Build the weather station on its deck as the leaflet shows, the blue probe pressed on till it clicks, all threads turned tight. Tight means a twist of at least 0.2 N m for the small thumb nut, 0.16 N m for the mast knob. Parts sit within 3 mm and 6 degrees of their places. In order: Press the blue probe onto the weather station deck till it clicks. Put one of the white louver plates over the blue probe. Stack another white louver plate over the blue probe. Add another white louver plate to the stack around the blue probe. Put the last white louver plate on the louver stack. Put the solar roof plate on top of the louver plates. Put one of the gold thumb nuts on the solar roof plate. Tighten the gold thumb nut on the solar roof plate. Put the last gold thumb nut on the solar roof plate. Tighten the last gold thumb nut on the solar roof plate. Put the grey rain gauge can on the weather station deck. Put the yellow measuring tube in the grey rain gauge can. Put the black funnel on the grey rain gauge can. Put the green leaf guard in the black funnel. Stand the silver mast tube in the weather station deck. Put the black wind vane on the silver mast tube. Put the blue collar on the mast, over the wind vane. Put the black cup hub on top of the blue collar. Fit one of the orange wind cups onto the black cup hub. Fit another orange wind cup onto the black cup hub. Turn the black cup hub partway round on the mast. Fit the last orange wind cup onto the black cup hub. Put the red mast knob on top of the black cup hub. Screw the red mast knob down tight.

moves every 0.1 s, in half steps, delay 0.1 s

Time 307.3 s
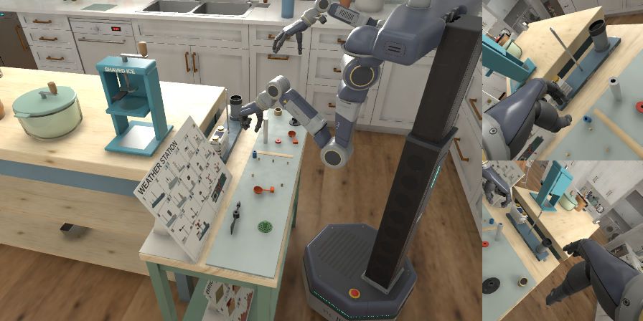C537 R550645646483598497403483481096t515488623i521606624m504606625r487607622l472604602e655628648 L506687550499600500584501446028t515474624i524431625m507431625r490460566l478461560e578680499

L509520392500490500500
L510520390498490499500
L510520390498490499500
L511520393500490500500
L511520393500490500500
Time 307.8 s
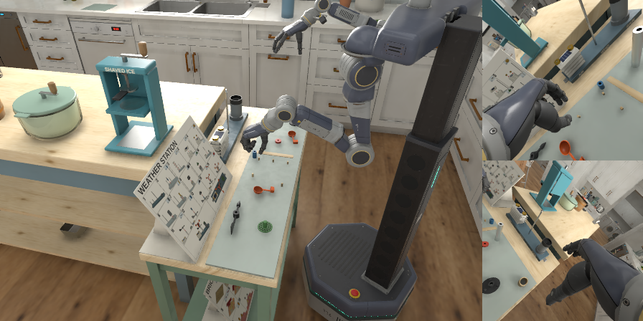C537 R550645646483598497403483481096t515488623i521606624m504606625r487607622l472604602e654628648 L508692520499600500589501454028t515474624i524431625m507431625r490460566l478461560e596679500

L509520392500490500500
L509520392498490499500
L510520390498490499500
L509520392500492500500
L509520392500492500500
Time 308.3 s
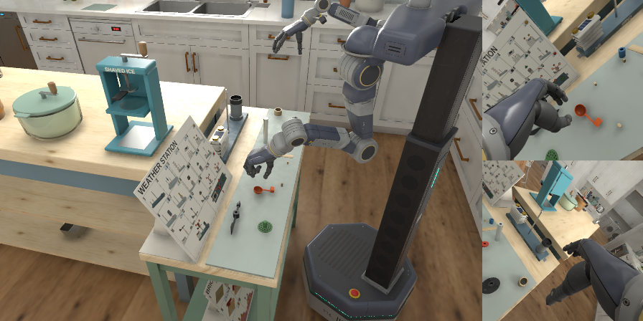C537 R550645646483598497403483481096t515488623i521606624m504606625r487607622l472604602e654628648 L511698491499600500593501463028t515474624i524431625m507431625r490460566l478461560e598679505

L511520393500490500500
L511520393498490499500
L511520393498490499500
L509518404500492500500
L507514424500492500500
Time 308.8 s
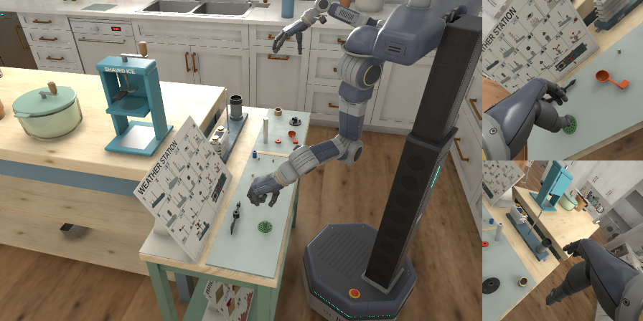C537 R550645646483598497403483481096t515488623i521606624m504606625r487607622l472604602e654628648 L513704462499600501596501471028t515474624i524431625m507431625r490460566l478461560e586680503

L505508454
L503502481
hold
hold
hold
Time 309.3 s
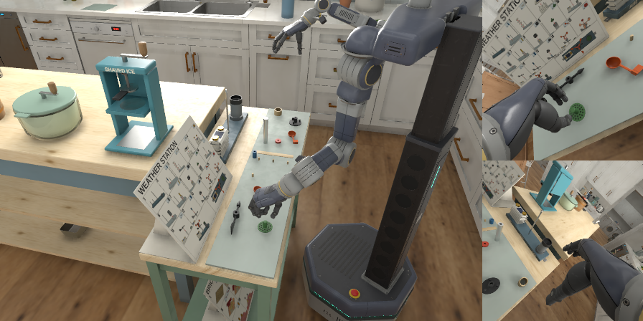C537 R550645646483599497403483481096t515488623i521606624m504606625r487607622l472604602e654628648 L514705454500600500596500473028t515474624i524431625m507431625r490460566l478461560e580680500

hold
hold
L502500501
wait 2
L501502498
L501520498
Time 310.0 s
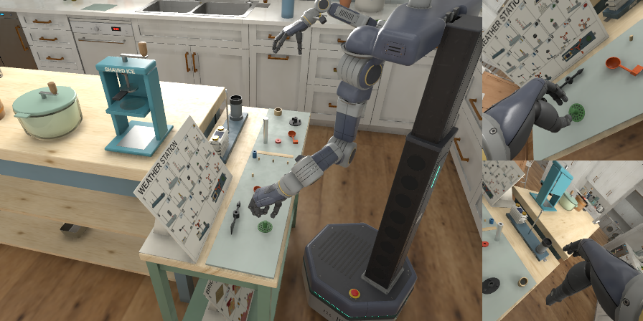C537 R550645646483599497403483481096t515488623i521606624m504606625r487607622l472604602e654628648 L514705454500600500596500473028t515474624i524431625m507431625r490460566l478461560e580680500

L500538500
L499546502
L499540502
L500524500
hold
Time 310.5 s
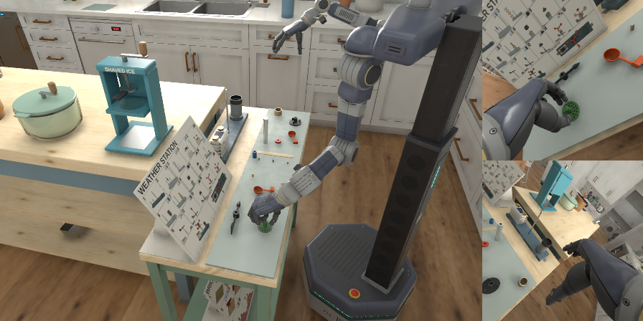C537 R550645646483599497403483481096t515488623i521606624m504606625r487607622l472604602e654628648 L513715455500600501596500473028t515474624i524431625m507431625r490460566l478461560e583680502

hold
L504498498
Lt500496500i500504500m500505500
Lt500495500i500505500
Li500505500m500506500
Lt500496500i500505500m500506500
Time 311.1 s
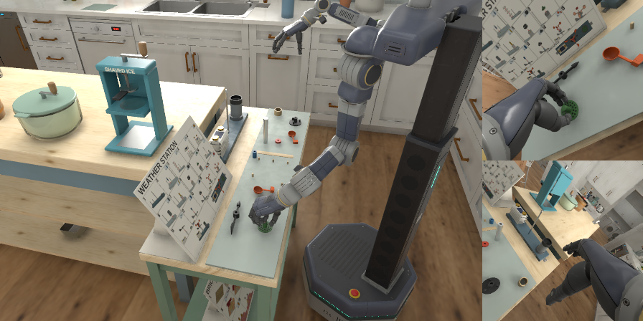C537 R550645646483599497403483481096t515488623i521606624m504606625r487607622l472604602e654628648 L513715454500600500596500473022t515471624i524435625m507435626r490460566l478461560e583680502

Lt500496500i500505500m500506500
Lt500496500i500505500m500506500
Lt500496500i500505500m500506500
Lt500496500i500505500m500506500
Lt500501500i500506500m500501499
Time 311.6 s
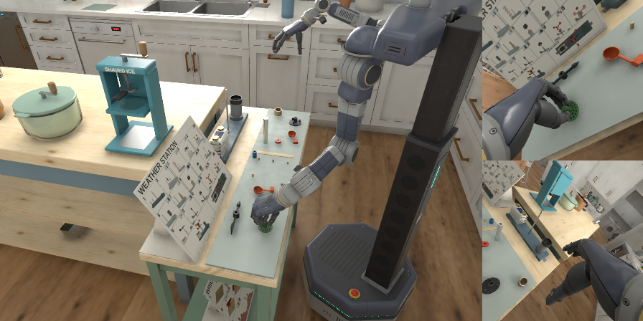C537 R550645646483599497403483481096t515488623i521606624m504606625r487607622l472604602e654628648 L513715454500600500596500473009t515466625i524442626m507443626r490460566l478461560e583680502

Lt500498500i500503500m500502499
Lt500492498i499502499m499504498r500500499
Lt501488497i499502499m499506498r500500497l501500497
hold
Lt501489497i499505498m500506498r500500497
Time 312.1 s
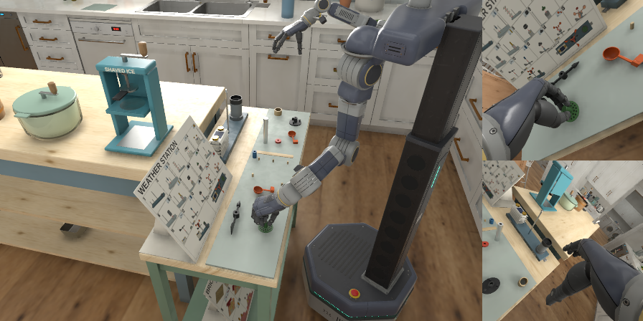C537 R550645646483598497403483481096t515488623i521606624m504606625r487607622l472604602e654628648 L513715454500600500596500473006t515466625i524444626m506445626r490460565l478461559e583680502

Lr500500497l501499498
Lt500490497l501499498
Lr500500497l500500498
Lt500492498i499503499m500504498l500500499
Lt500497499i500501499m500501499r500500501
Lt500501500i500499500m500499500l500500501
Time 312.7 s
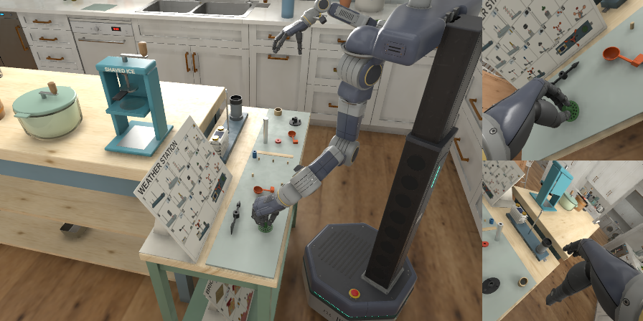C537 R550645646483599497403483481096t515488623i521606624m504606625r487607622l472604602e654628648 L513715454500600500596500473006t515466625i524445626m507445626r490460560l479460554e583680502

Lt500502500i500498500m500498500
L501494498t500503500i500497500m500497500
L501478498t500504500i500496500m500496500
L501460498t500509500i500489500m500487500r500500502l500500502
L501454498t500506499m500489499
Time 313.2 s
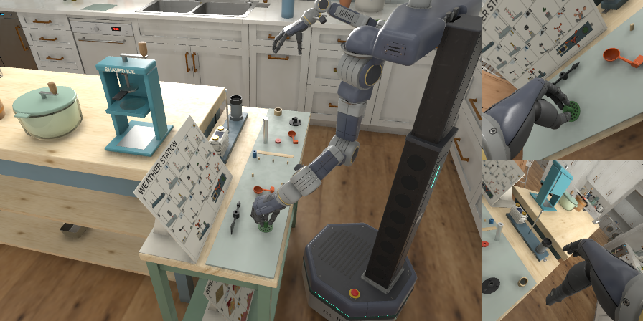C537 R550645646483599497403483481096t515488623i521606624m504606625r487607622l472604602e654628648 L513713454500600500596500473013t515469625i524441626m507442626r490460561l478460555e583680502

L500460500i499494500m500493499r500500503
L500476500l500500502
Lr500500502
hold
Lr500500501
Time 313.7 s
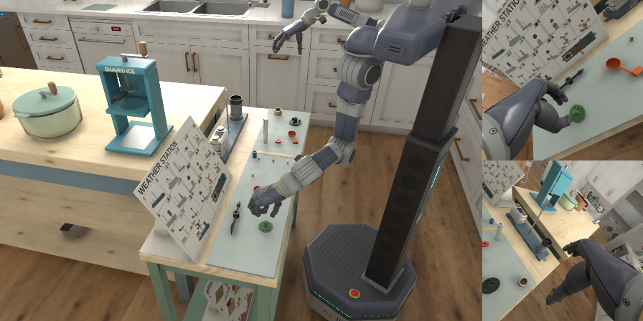C537 R550645646483599497403483481096t515488623i521606624m504606625r487607622l472604602e654628648 L513705455500600500596500473028t515475624i524432626m507431625r490460565l478460559e581680501

L501504498l501501501
L501520498
L504538498
L506544500
L506540500
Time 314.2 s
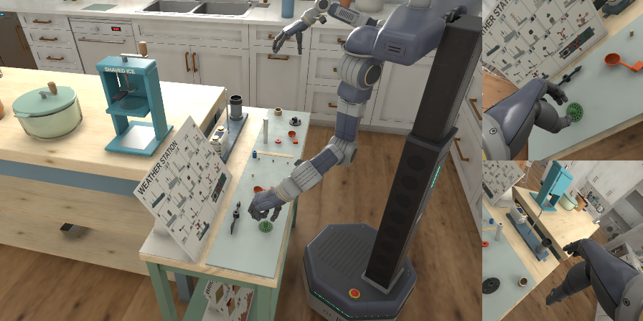C537 R550645646483599497403483481096t515488623i521606624m504606625r487607622l472604602e654628648 L514711454500600500596500473028t515475624i524432626m507431625r490460566l479461560e582680501

L503524500
hold
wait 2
Lt500496500i500506500m500505500
hold
Li500506500m500505500
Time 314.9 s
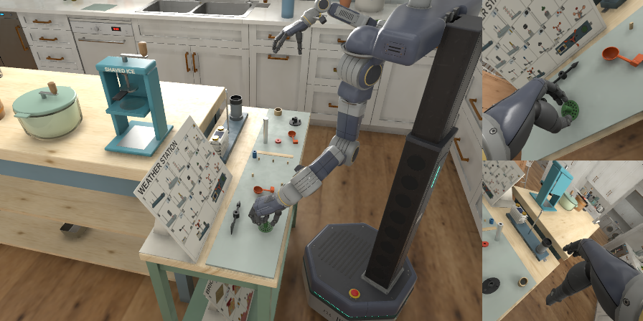C537 R550645646483599497403483481096t515488623i521606624m504606625r487607622l472604602e654628648 L514715455500600500596500473027t515474624i524433626m507432625r490460566l479461560e584680502

Lt500497501i500506500m500505500
Lt500497501i500506500m500505500
Lt499496500i500506500m500505500
Lt499494500i500507500m500505500
Lt500494500i500507500m500505500
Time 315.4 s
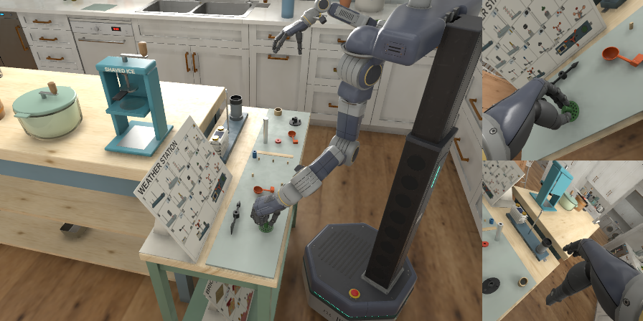C537 R550645646483599497403483481096t515488623i521606624m504606625r487607622l472604602e654628648 L514715455500600500596500473012t515469625i524443626m507441625r490460566l479461560e584680502

Lt500499500i500502499m500505500
Lt501495498i499504498m499502499
Lt501490497i499505498m499503498r500499498l500499498
Lt502485495i498507498m499504497r500500497l501500497
Lr500500497l501500497
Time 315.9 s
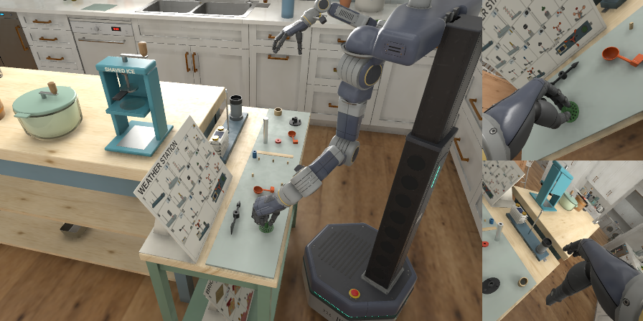C537 R550645646483599497403483481096t515488623i521606624m504606625r487607622l472604602e654628648 L514715454500600500596500473006t515467625i524447626m506444626r490460565l479461559e584680502

Lt501487496m500506497r500500497l501500497
Li498508497r500500497
Lr500500497l500500498
Lr500500497l500500498
L502486507
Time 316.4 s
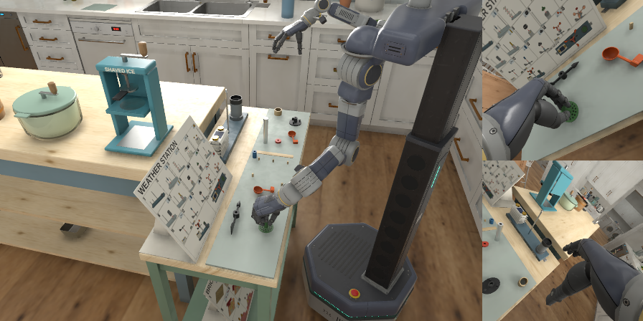C537 R550645646483598497403483481096t515488623i521606624m504606625r487607622l472604602e654628648 L514715455500600500596500473005t515465624i524447626m506444625r490460561l479461555e584680502

L503460524i498507497r500499497l500499498
L504446551500502500500
L504448578
L505454595500504500500r499499499l500499499
L506456600e554490520
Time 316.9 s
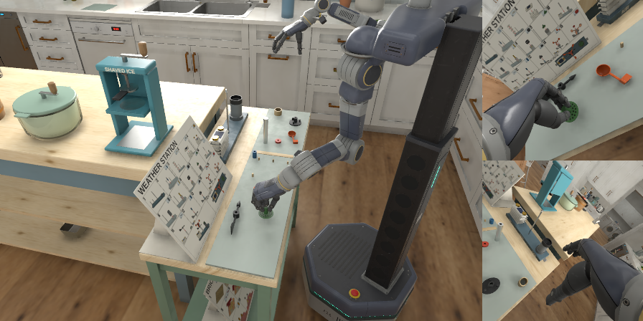C537 R550645646483599497403483481096t515488623i521606624m504606625r487607622l472604602e654628648 L514705465500600500596500473005t514465624i524448626m506444625r491459557l479460552e589680505

L506456600500504500500
L504456596r500498499l500499499
L503456598503504500500
L504456599503504500500
L507458599
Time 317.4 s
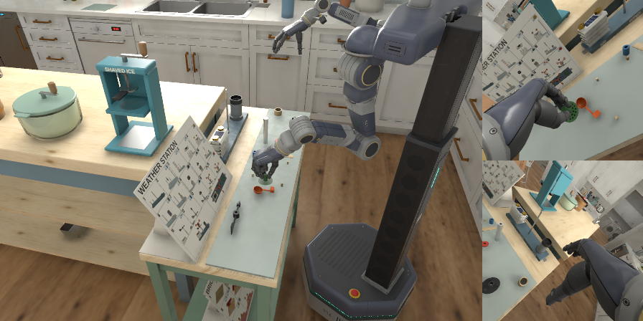C537 R550645646483599497403483481096t515488623i521606624m504606625r487607622l472604602e654628647 L515693493500600500595500469005t514465624i524448626m506444625r490457556l478458551e602677507

L506458597500504500500
L504456599
L503454598502504501500
L503456598
L504456599501504498500
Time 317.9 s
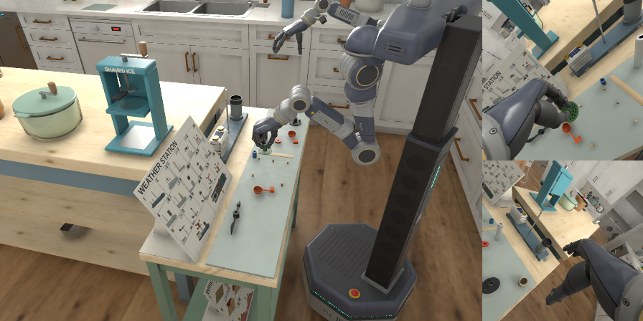C537 R550645646483598497403483481096t515488623i521606624m504606625r487607622l472604602e654628647 L517681520499600499594500466005t514465624i524448626m506444625r490457556l478458551e600678501

L504456599
L506456597503502500500
L502462599503504500500
L495470601
L483482602500502500500e402474537
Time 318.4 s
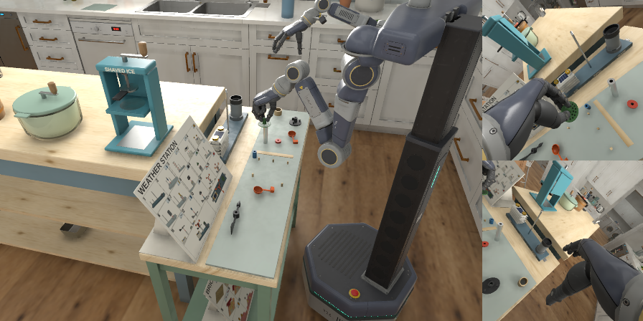C537 R550645646483598497403483481096t515488623i521606624m504606625r487607622l472604602e654628647 L517670548500600500593500463005t514465624i524448626m506444625r490457556l478458551e572679500

L472500600500502500500e423474537
L465514599503504500500e443476538
L463518598
L462518596
L460518598502502501500
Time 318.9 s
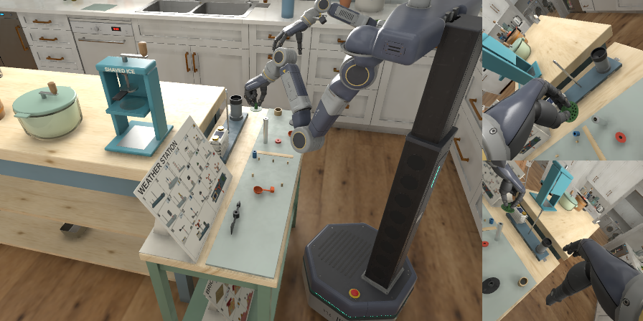C537 R550645646483598497403483481096t515488623i521606624m504606625r487607622l472604602e655628648 L510670576500600499592500461005t514465624i524448626m506444625r490457556l478458551e552672511

L459520597
L459520597503502500500
L459518597503504500500
L459518597
L459520597
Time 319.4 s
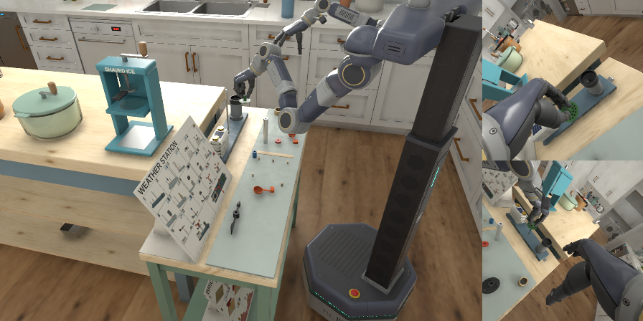C537 R550645646483598497403483481096t515488623i521606624m504606625r487607622l472604602e655628648 L499675604500600499591500459005t514465624i524448626m506444625r490457556l478458551e543662526

L460520595503502500500
L469522579
L478528553502502501500
L488526524
L493514505
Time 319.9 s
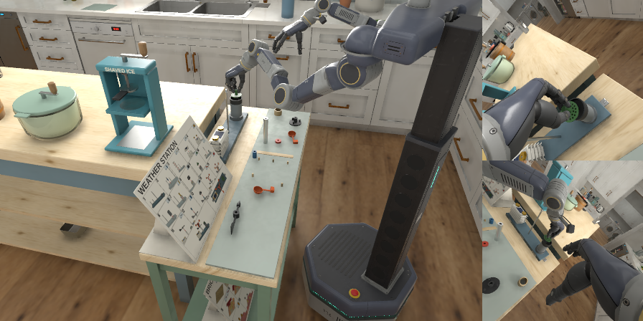C537 R550645647483598497403483481096t515488623i521606624m504606625r487607622l472604602e655628648 L490681627500600499591500458005t514465624i524448626m506444625r490457556l478458551e540648543

L498504496
hold
hold
L500500497
hold
L503500500503500503500
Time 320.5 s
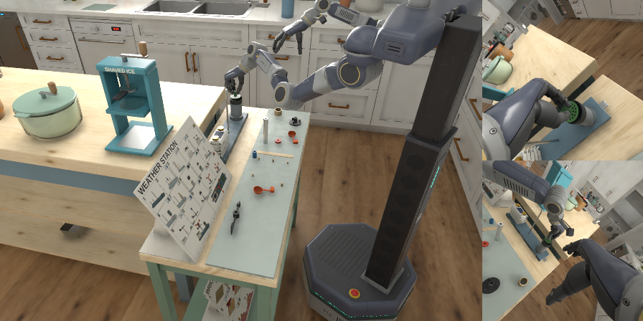C537 R550645646483598497403483481096t515488623i521606624m504606625r487607622l472604602e655628648 L489683628500600500591500458005t514465624i524448626m506444625r490457556l478458551e540648543

L507502501507500504500
L506506500
L503506497502500501500
L500506497e494496498
L500504497
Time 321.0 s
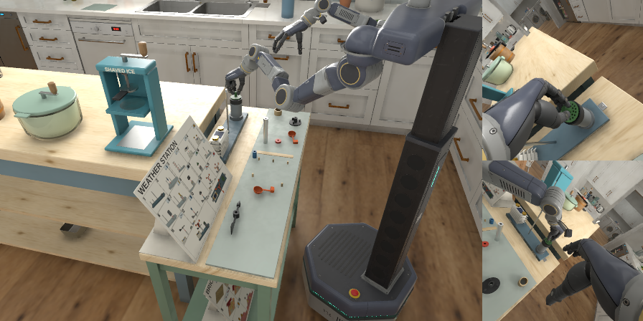C537 R550645646483598497403483481096t515488623i521606624m504606625r487607622l472604602e655628648 L490684628498600503591503458005t514465624i524448626m506444625r490457556l478458551e541650542

L500504497
L501504498
L503506497
L503508497
L501512496
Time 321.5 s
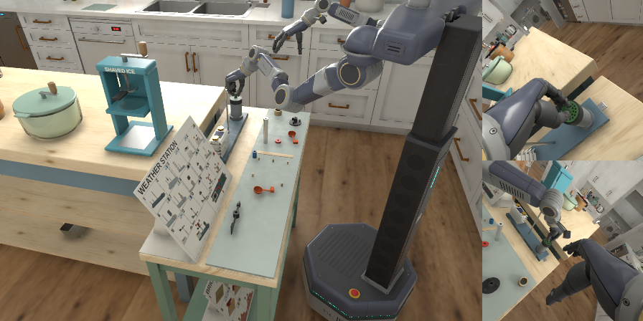C537 R550645646483598497403483481096t515488623i521606624m504606625r487607622l472604602e655628648 L490686628498600503591503458005t514465624i524448626m506444625r490457556l478458551e540650541

L501514496
L500508497
L501502498
hold
hold
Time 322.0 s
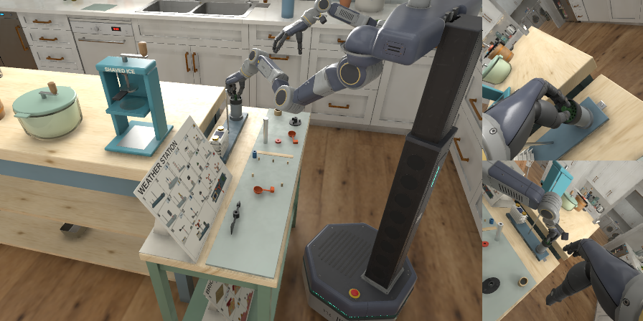C537 R550645646483598497403483481096t515488623i521606624m504606625r487607622l472604602e655628648 L490688628497600503591504458005t514465624i524448626m506444625r490457556l478458551e541651541

hold
Lt501491497i499505498m500505497
L500500497500502500500t500497499i500502499m500502499
Lt500501500i500499500m500499500
L500494497500500500500t500502500i500498500m500498500
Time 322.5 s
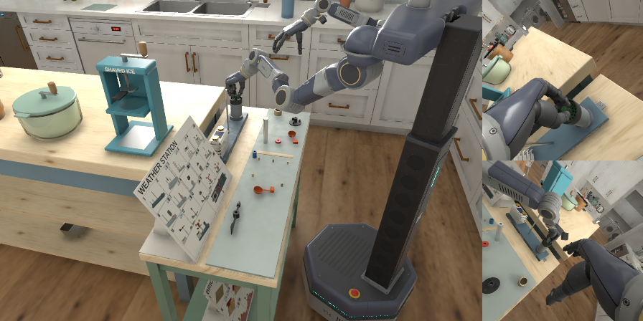C537 R550645646483598497403483481096t515488623i521606624m504606625r487607622l472604602e655628648 L490688629497600503590503457006t514466624i525447626m507444625r490457556l478458551e541651541

L497466495500500500500t500503500i500497500m500496500
L492438491500506500500t500504500i500496500m500496500
L491438474500516500500t500511500i500484500m500488500r500502504l500502504
L498456451498526499500t501509500i500484500m500489500r500501504l500501503
L522478426497526497500t501506500i499488500r500502507l501502506
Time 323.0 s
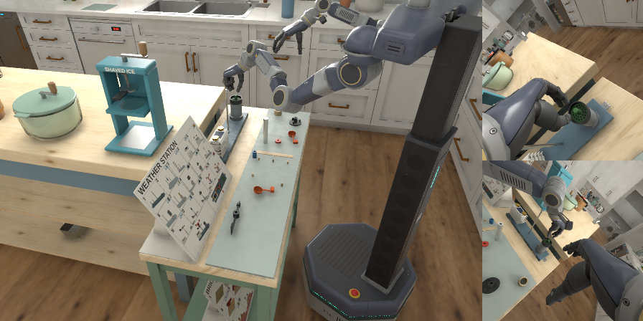C537 R550645647483598497403483481096t515488623i521606624m504606625r487607622l472604602e655628648 L488678625498600502587503450024t514475624i525436626m507434625r490458558l478459553e538650540

L546492410498522499500i499496500r500500504l500500503
L561504405498518499500r500500503l500500503
L567510407498514499500r500500502l500500502
L570514410498512499500r500500502e545552433
L570516413497510497500e552546434
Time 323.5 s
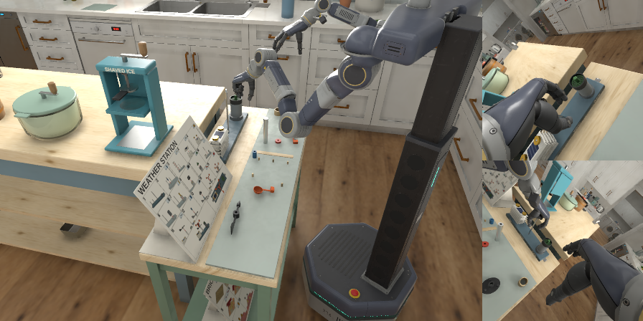C537 R550645646483598497403483481096t515488623i521606624m504606625r487607622l472604602e655628648 L502677601499600502576502435034t515478624i524429626m507429625r490459564l478460558e544665521

L572518414497508497500t500499500r500501501l501500501e565544440
L569520417498508499500r500501501e574540445
L557516431498508499500r500501501l500501501
L544512449l500501501
L524506473498502499500
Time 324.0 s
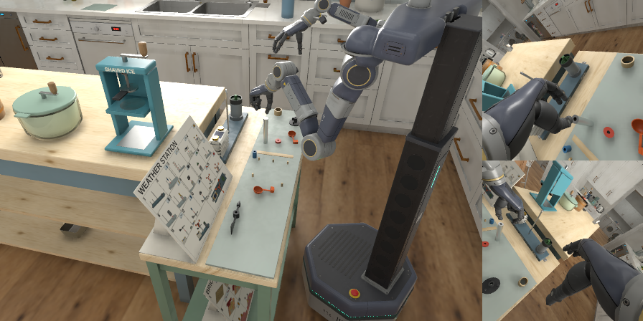C537 R550645646483598497403483481096t515488623i521606624m504606625r487607622l472604602e655628647 L519682580499600501571501429034t515478624i524429626m507429625r490460566l479461559e562677505

L508502491
hold
hold
L503520497
L504540495
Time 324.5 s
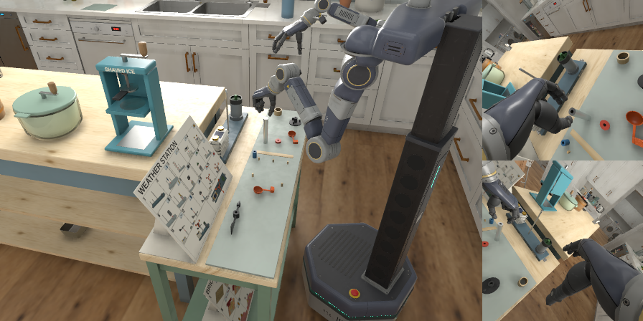C537 R550645646483598497403483481096t515488623i521606624m504606625r487607622l472604602e654628647 L521683578500600501570501429033t515477624i524429626m507429625r490460566l479461560e566678503

L504546495
L504542498
L503526500
L501508498
hold
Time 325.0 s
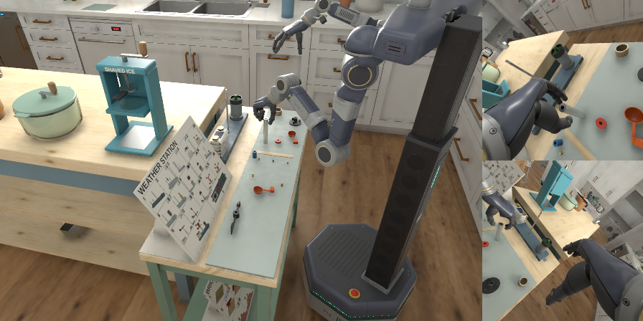C537 R550645646483598497403483481096t515488623i521606624m504606625r487607622l472604602e655628648 L521693578500600500570500429033t515477624i524429626m507429625r490460566l479461560e574679500

hold
hold
hold
L501498496
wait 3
Lt500491500i500509500m500508500
Lt500488500i500513500m500512500
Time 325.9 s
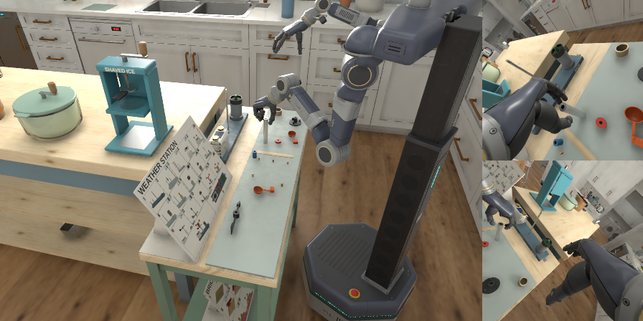C537 R550645646483598497403483481096t515488623i521606624m504606625r487607622l472604602e655628647 L521692578500600501570500429033t515477624i524429626m507429625r490460566l479461560e574679500

Lt500491500i500509500m500508500
Lt500495499i499503499m500502499r500500499l500500499
Lt501491497i499504498m499503498r500500497l501500497
Lt501490497i499505498
L501498498t501492498r500500497l501499497
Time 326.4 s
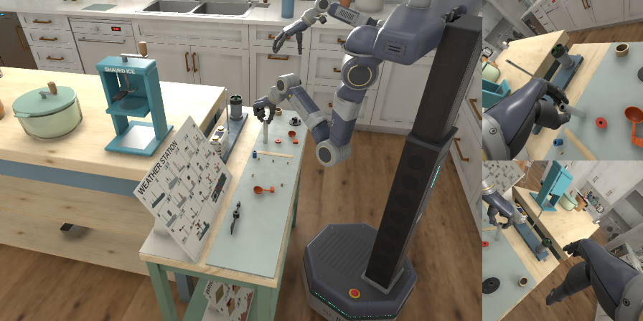C537 R550645646483598497403483481096t515488623i521606624m504606625r487607622l472604602e655628648 L521692578500600500570500429014t515467624i523438625m506438625r490460565l479461559e574679500

Li499506498m500503499r500500497l501499497
Lr500500497
Lr500500497l500500498
Lt501492498r500500497l500500498
L498480499
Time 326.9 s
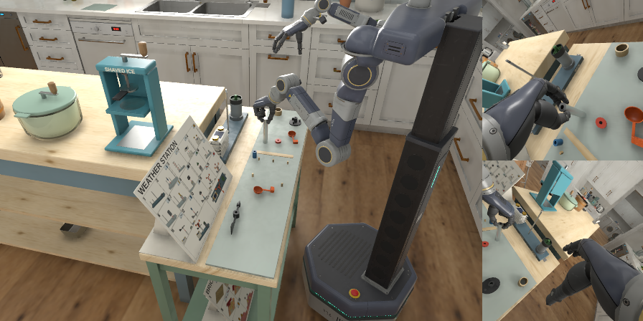C537 R550645646483598497403483481096t515488623i521606624m504606625r487607622l472604602e655628648 L521692578500600500570500429012t515466624i524439625m506440624r490460560l479460554e574679500

L497450500r500499498l500499498
L486426504
L468412509
L454408513r499499499l500499499
L449408517
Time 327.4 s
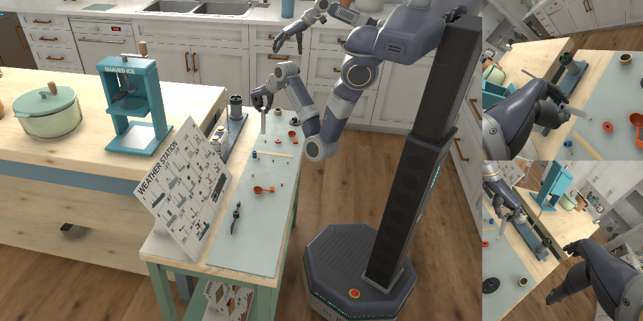C537 R550645646483598497403483481096t515488623i521606624m504606625r487607622l472604602e655628648 L518678579500600501571501429012t515466624i524439625m506440624r491459557l479459552e561676505

L449408517
L452408516r500498499
L452410516
L452410516e429428536
L450410515
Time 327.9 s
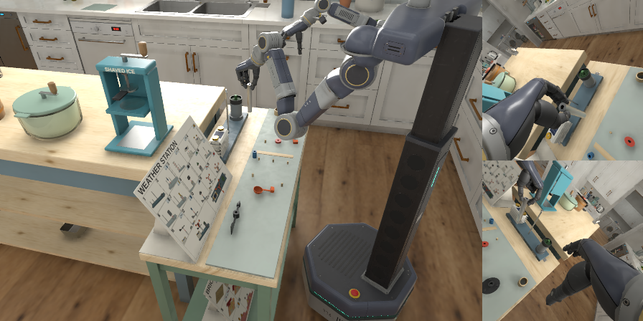C537 R550645646483598497403483481096t515488623i521606624m504606625r487607622l472604602e655628647 L504654584500600500570500429012t515466624i524439625m506440624r490457556l478458551e538661517

L449408514
L449410517
L449410517
L443436517
L434482522
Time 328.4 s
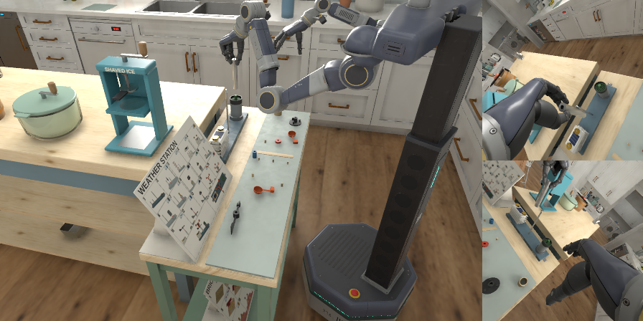C537 R550645646483598497403483481096t515488623i521606624m504606625r487607622l472604602e655628648 L489629589500600500570500429012t515466624i524439625m506440624r490457556l478458551e523640527

L439520521
L461536511500498503500
L485532503
Lt500492498m500502500
L501500498
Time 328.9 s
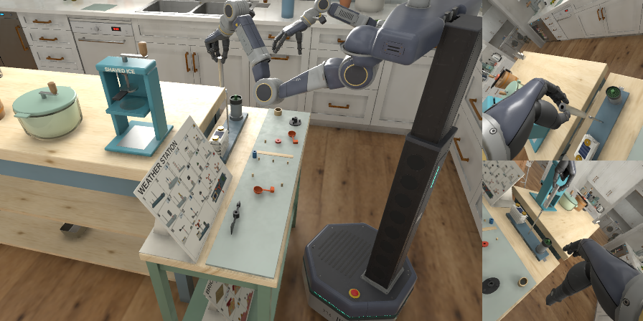C537 R550645646483599497403483481096t515488623i521606624m504606625r487607622l472604602e655628647 L476632594500600500571500430012t515466624i524439625m506440624r490457556l478458551e522636528

hold
hold
L507500498
L513500498
L517500499
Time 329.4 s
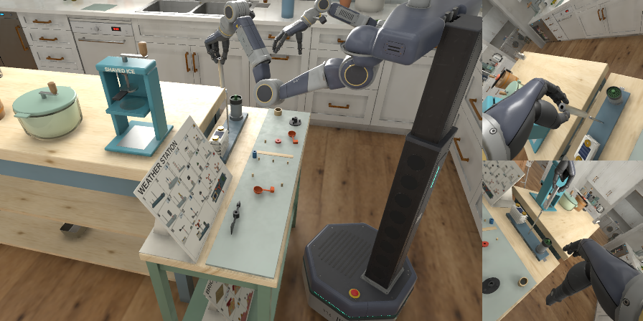C537 R550645646483598497403483481096t515488623i521606624m504606625r487607622l472604602e655628647 L477632594499600500571500430012t514466624i524439625m506439625r490457556l478458551e522636528

L520500499499500502500
L517502499
L511500499
L507498498498500499500
hold
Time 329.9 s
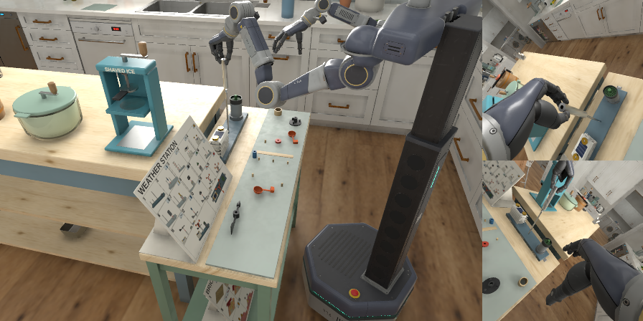C537 R550645646483598497403483481096t515488623i521606624m504606625r487607622l472604602e655628647 L480633594499600499571501430012t514466624i524439625m506439625r490457556l478458551e523638528

hold
L503500500497500503500
L504502498495500506500
L504502498t502492497m500503498
L503504497
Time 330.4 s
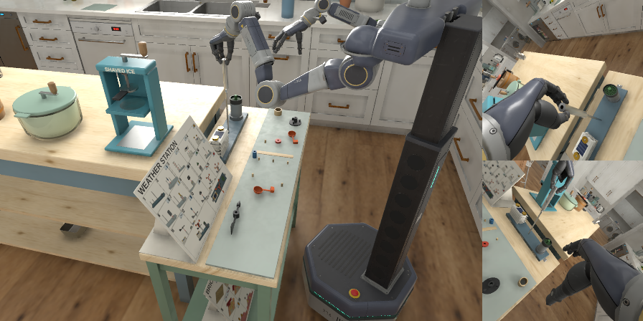C537 R550645646483598497403483481096t515488623i521606624m504606625r487607622l472604602e655628647 L481633594497600497571500430012t514466624i524439625m506439625r490457556l478458551e523638528

L501504498
L500504497
L500504497
L503504497
L503508497
